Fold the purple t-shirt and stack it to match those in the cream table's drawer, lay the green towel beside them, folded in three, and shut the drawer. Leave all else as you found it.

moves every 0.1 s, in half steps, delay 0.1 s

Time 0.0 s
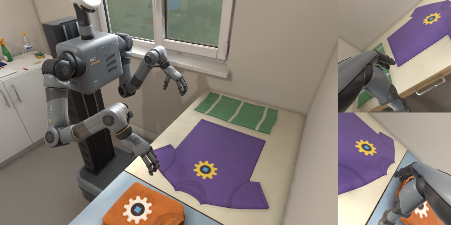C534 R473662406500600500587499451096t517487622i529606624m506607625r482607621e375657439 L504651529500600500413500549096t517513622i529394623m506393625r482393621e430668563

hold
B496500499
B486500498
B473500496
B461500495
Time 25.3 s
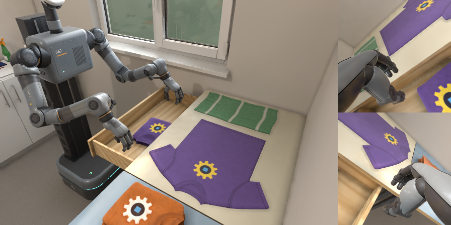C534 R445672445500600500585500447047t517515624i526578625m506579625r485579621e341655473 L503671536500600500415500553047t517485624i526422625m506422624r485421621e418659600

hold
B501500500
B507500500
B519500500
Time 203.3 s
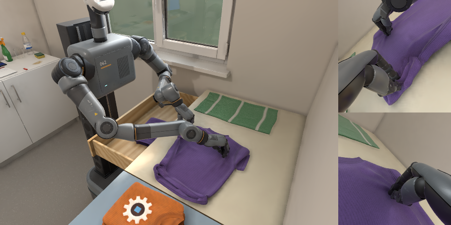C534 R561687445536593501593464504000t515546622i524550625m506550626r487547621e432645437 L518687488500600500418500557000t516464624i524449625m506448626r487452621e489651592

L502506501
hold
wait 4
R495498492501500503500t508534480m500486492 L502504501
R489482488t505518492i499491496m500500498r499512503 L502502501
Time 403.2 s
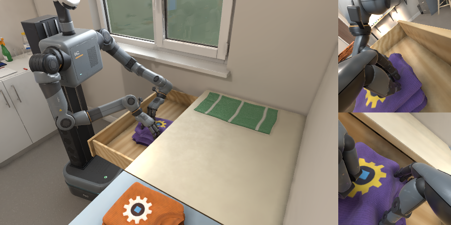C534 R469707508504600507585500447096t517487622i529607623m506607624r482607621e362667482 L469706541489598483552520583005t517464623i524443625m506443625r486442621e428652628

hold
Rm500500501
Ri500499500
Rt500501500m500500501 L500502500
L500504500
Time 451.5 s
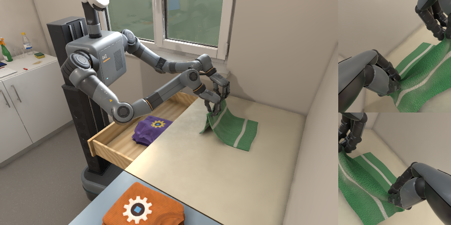C534 R553655484510599497596490473000t516536624i524551625m506554626r487547621e447637452 L570656520517598487423521560001t516462624i524445625m506445627r487452621e484643601

R490448482498494489500 L481448485490494489500
R490442479498494489500 L481442485491492487500
R491442477498494489500 L481442485491492487500
R490444479498494489500 L481444485490492486500
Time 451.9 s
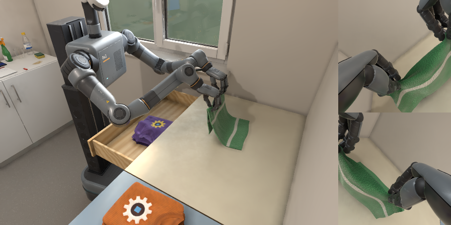C534 R551644480518598496596482478000t516536624i524551625m506554626r487547621e445637448 L567645517526595482422531554001t516462624i524445625m506445627r487452621e483645600

R488444478498492489500 L479446484490492486500
R485448479499492490500 L475448484491490487500t507460478
R483450478499492490500 L469450482493490488500
R482452477498490492500 L464454482496486488500
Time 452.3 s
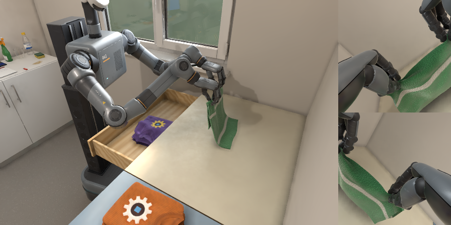C534 R548632475526596496595474483000t516536624i524551625m506554626r487547621e442635443 L562633513536591478422543546001t516462624i524445625m506444627r487452621e482647598

R480456475500488493500 L462456481496484488500
R478458474500488493500e479490470 L461458480495484490500
R477458473500486493500 L456460479496484491500
R476460475499486494500 L454462480496484491500
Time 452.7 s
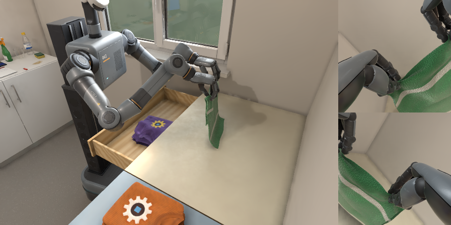C534 R544623470532595498594468492000t516537624i524550625m506554626r487547621e438634437 L554624509546586480421551535001t515462624i524445625m506444628r487452621e481648593

R476462475499488494500 L453462477496484491500
R476462475500488493500 L455464478496482491500
R476464475500488493500 L455466478496482491500
R476470475500486493500 L453470477496482491500
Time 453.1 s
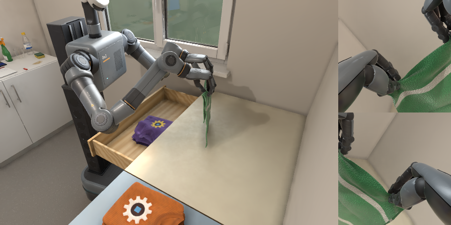C534 R539614464537593501593463501000t516537624i524550625m506554626r487547621e433632432 L544616505555582484421557523001t515461624i524445625m506444628r487452621e481648585

R475474477499486494500 L453474477498482492500e509488460
R475480477500486496500 L451482476500482493500
R475484477502484497500 L450486478502482494500
R475488477501484498500 L450488478500480496500
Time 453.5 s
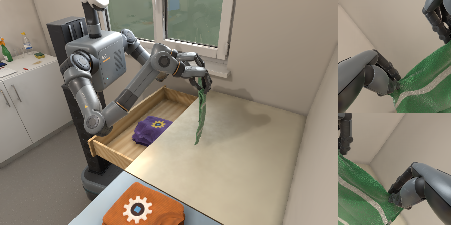C534 R534609459540591505591460511000t516537624i524550625m506554626r487547621e428632428 L534611500561578491423562512000t515461623i524445625m506443628r487452621e483647577

R476492478501484498500 L450492475500480496500
R476492478501484498500 L450494475500480496500
R475492479499484497500 L450494475500480496500
R475492479499484497500 L450494475500480496500m500520489
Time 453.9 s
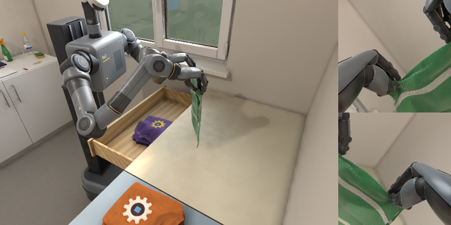C534 R529607454541591510588458522000t516537624i524551625m506554626r487547621e422632424 L523609495565576500424565500000t514461623i524445625m506443628r487452621e482644565

R475494479501484498500 L450494475500482496500e473494442
R477494481501486498500 L453494477500484496500e453508439
R479496484501488498500 L461496480499484497500e446512447
R485496490501490498500 L472496485501488498500e455508459
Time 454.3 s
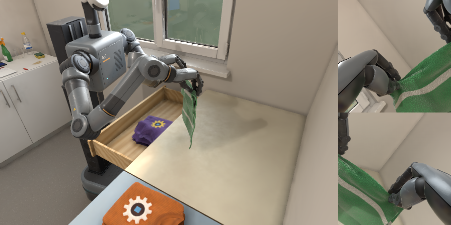C534 R523606450541590515584457531000t516537624i524551625m506554625r487547621e417632422 L513607490567574509427567490000t514461623i524445625m506443628r487452621e476643553

R490498494500494500500 L480496490501492498500e469504473
R497498498500496500500 Le484502488
R500498500 L497500501
hold
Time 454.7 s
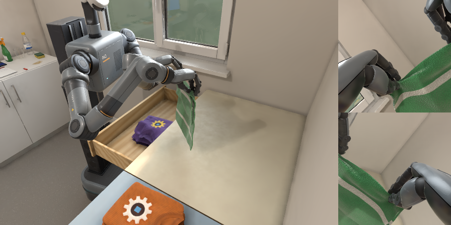C534 R522606449541590517583456535000t516537624i524551625m506554625r487547621e415632422 L509607488567573513428568486000t514461623i524445625m506443628r487452621e469644546

hold
hold
hold
hold
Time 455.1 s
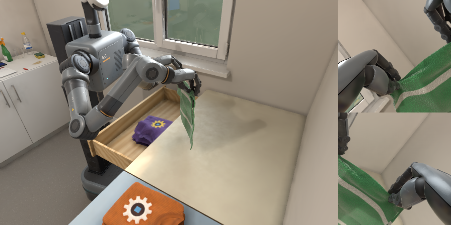C534 R522606449541590517583456535000t516537624i524551625m506554625r487547621e415632422 L509607488567573513428568486000t514461623i524445625m506443628r487452621e469644546

hold
hold
hold
hold
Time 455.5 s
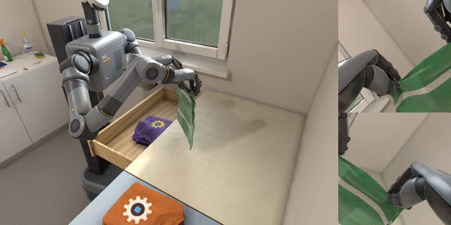C534 R522606449541590517583456535000t516537624i524551625m506554625r487547621e415632422 L509607488567573513428568486000t514461623i524445625m506443628r487452621e469644546

hold
hold
hold
hold
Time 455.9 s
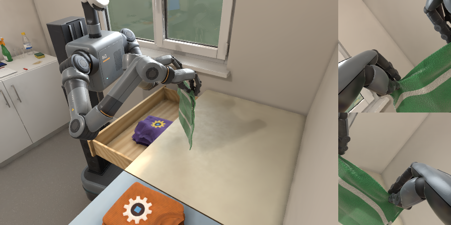C534 R522606449541590517583456535000t516537624i524551625m506554625r487547621e415632422 L509607488567573513428568486000t514461623i524445625m506443628r487452621e469644547

hold
hold
hold
hold
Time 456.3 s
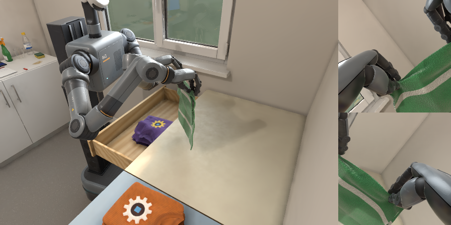C534 R522606449541590517583456535000t516537624i524551625m506554625r487547621e415632422 L509607488567573513428568486000t514461623i524445625m506443628r487452621e469644547

hold
hold
hold
hold
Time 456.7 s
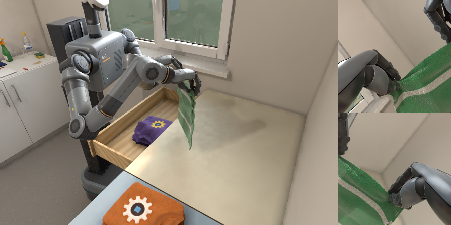C534 R522606449541590517583456535000t516537624i524551625m506554625r487547621e415632422 L509607488567573513428568486000t514461623i524445625m506443628r487452621e469644547

hold
hold
hold
hold
